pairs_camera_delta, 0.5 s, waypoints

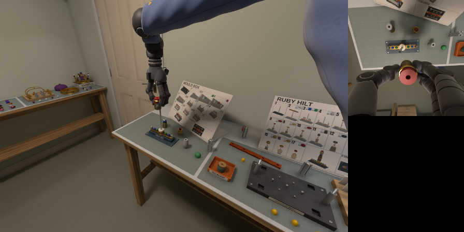R -84 -69 690, 0 89 46, 74 31 -59, 28, tips 0 -26 176, 15 24 178, -15 25 178. Base. Head 2 28. Camera 1364, 0 -88 -47

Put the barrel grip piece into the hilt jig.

position x=+6 y=-12 z=+44 rotation rx=+0.4 ry=-5.7 rz=-3.2 grip=-14 thumb thumb_x=+0 thumb_y=+12 thumb_z=-4 index index_x=+0 index_y=-9 index_z=-3 middle middle_x=+0 middle_y=-9 middle_z=-2 | base forward=+0 left=+0 turn_left=+0.0
